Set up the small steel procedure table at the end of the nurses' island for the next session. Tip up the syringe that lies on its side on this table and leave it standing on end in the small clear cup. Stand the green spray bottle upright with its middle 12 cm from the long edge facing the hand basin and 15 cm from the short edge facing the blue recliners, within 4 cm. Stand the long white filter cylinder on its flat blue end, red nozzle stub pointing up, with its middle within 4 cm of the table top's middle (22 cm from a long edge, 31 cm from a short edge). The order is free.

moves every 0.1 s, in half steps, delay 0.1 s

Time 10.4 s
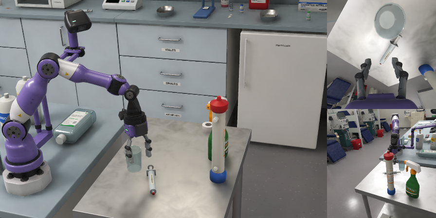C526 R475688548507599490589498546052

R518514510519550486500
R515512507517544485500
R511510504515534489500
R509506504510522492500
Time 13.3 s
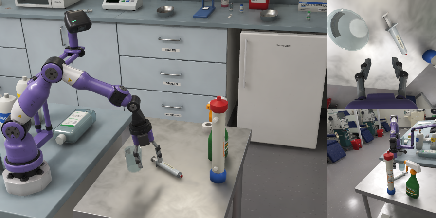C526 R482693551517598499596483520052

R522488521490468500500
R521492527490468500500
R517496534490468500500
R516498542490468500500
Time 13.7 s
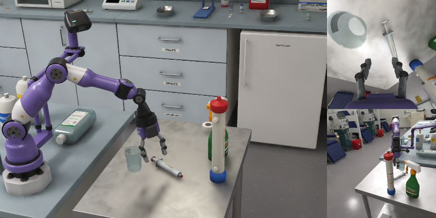C526 R486691557518598495588486545052

R511500545489470502500
R507502544491472502500
R503502533496478501500
R501502523498486502500
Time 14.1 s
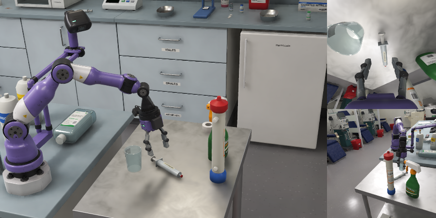C526 R488691566518598493577491563052

R501502513
hold
hold
hold
R502512498
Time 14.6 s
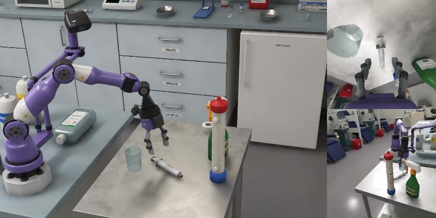C526 R488691568517598492576492565052

R505526497
R509542496498500498500
R509552496498502498500
R509548496
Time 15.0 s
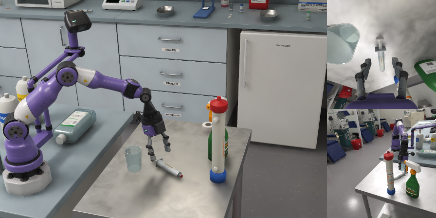C526 R490700567518598492576491565052

R507538497
R504526499
R502516498
R502508498
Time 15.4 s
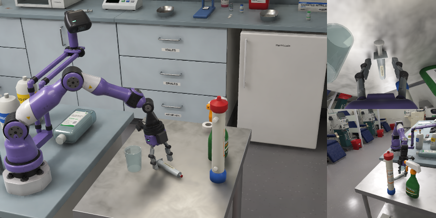C526 R491706567518598492576491564052

hold
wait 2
R500500500500500500460
hold
hold
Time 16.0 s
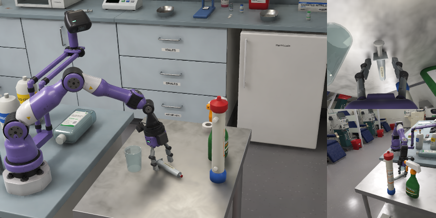C526 R491707567518598492576491564052

hold
hold
hold
hold
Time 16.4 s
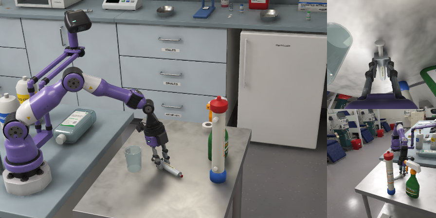C526 R491707567518598492576491564019

hold
R500492500502500500490
R500484500
R500472500506506499500
R502464500513510497500
R500458498521516496500
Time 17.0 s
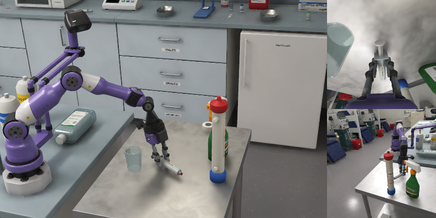C526 R491702567519598495578488562019

R496454497529524496500
R493454496538530496500
R488454498542532494500
R484454499544532495500
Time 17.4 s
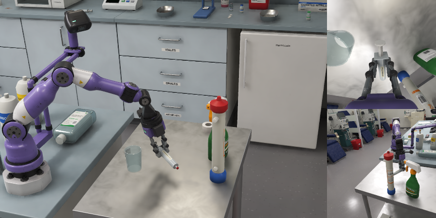C526 R490693566523597512586475544019

R480452498546534497500
R476452499546534497500
R473452501546534497500
R471452500546534497500
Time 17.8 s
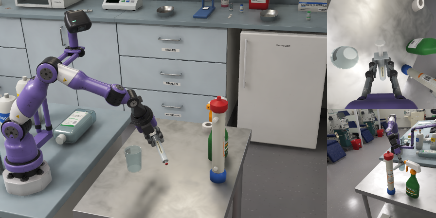C526 R485681566534586539592461505019

R471452500546534497500
R471456500545534499500
R471462502545534499500
R471468504546534497500
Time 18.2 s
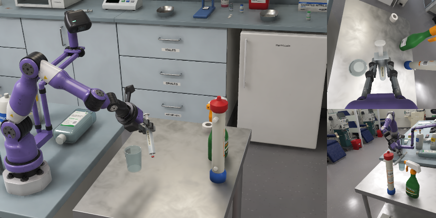C526 R479671566548568555588464468019

R471474504546532497500
R473482504545530499500
R474490505545530501500
R476496505541528500500
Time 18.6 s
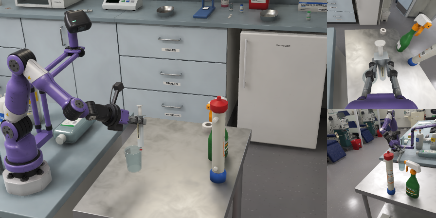C526 R473666567562549561577478440019

R481500504535524501500
R487504503526518501500
R491504502516512501500
R496502501508504502500
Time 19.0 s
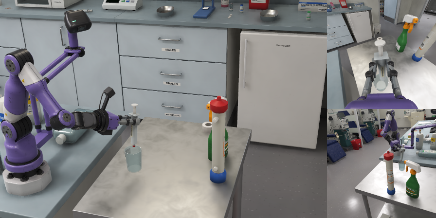C526 R468666567574532559563498422019

hold
hold
R500512500
R500526500
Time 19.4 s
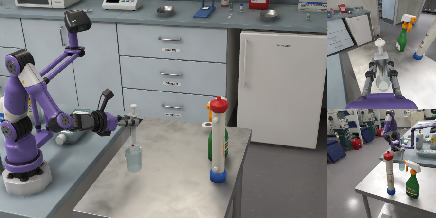C526 R468666568574531559562500422019

R500542500
R500554500
R498558500498500502500
R498554500
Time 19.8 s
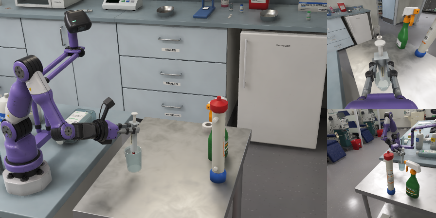C526 R468676568574531559562500422019

R498546500
R500538500
R500526500
R500514500
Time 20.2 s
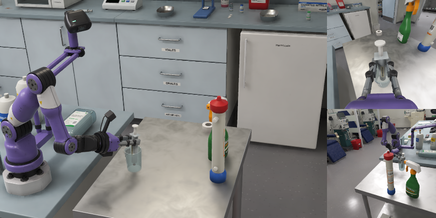C526 R468685568574532559562500422019

hold
hold
R498502500500500500533
hold
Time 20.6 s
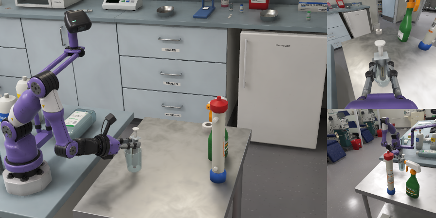C526 R468687568574532559562500422019

hold
hold
hold
R500500500
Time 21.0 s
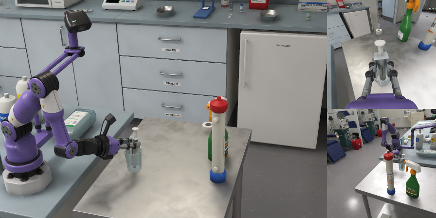C526 R468687568574532559562499422023

hold
hold
hold
hold
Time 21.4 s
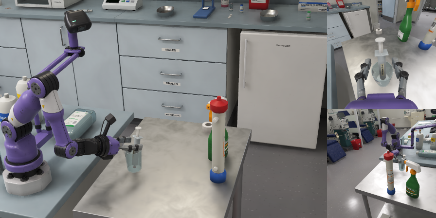C526 R468687568574532559562500422052

R491496492
R483490484
R475482472
R474474460502500498504
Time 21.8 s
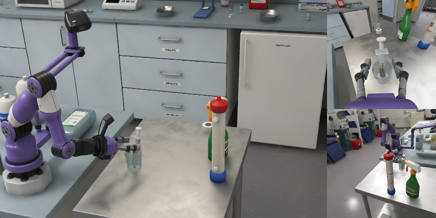C526 R465685565574532559562500422052

R492468449
R520464443502500498500
R552462447503500496500
R578464459503502495500
